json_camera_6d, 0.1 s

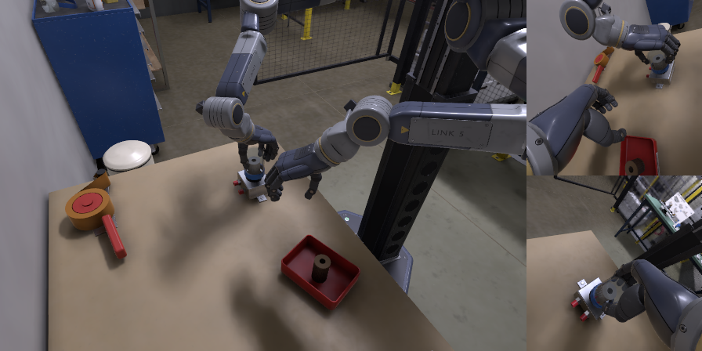R -25 -45 903, -1 73 68, 63 -52 58, 48, tips 17 18 124, 21 81 126, 3 80 125, -12 73 122, -27 75 109. L 66 33 703, -1 74 68, 97 18 -19, 47, tips 15 -16 124, 21 -78 125, 4 -78 125, -12 -79 122, -28 -81 109. Base. Camera 1471, 1 -74 -67
{"right": {"position": [-0.025, -0.045, 0.903], "rotation": [-0.778, -0.433, 0.456, 0.629, -0.522, 0.576], "gripper": 0.048, "thumb": [0.017, 0.018, 0.124], "index": [0.021, 0.081, 0.126], "middle": [0.003, 0.080, 0.125], "ring": [-0.012, 0.073, 0.122], "little": [-0.027, 0.075, 0.109]}, "left": {"position": [0.066, 0.033, 0.703], "rotation": [0.260, -0.653, 0.711, 0.966, 0.183, -0.185], "gripper": 0.047, "thumb": [0.015, -0.016, 0.124], "index": [0.021, -0.078, 0.125], "middle": [0.004, -0.078, 0.125], "ring": [-0.012, -0.079, 0.122], "little": [-0.028, -0.081, 0.109]}, "base": [0.000, 0.000, 0.000]}

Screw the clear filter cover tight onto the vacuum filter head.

{"right": {"position": [-0.026, -0.045, 0.904], "rotation": [-0.778, -0.433, 0.456, 0.629, -0.523, 0.576], "gripper": 0.033, "thumb": [0.021, 0.058, 0.110], "index": [0.020, 0.055, 0.121], "middle": [0.005, 0.065, 0.122], "ring": [-0.012, 0.074, 0.122], "little": [-0.027, 0.076, 0.109]}, "left": {"position": [0.066, 0.033, 0.702], "rotation": [0.260, -0.652, 0.712, 0.966, 0.183, -0.185], "gripper": 0.047, "thumb": [0.016, -0.016, 0.124], "index": [0.021, -0.078, 0.125], "middle": [0.004, -0.078, 0.125], "ring": [-0.012, -0.078, 0.122], "little": [-0.027, -0.081, 0.109]}, "base": [0.000, 0.000, 0.000]}
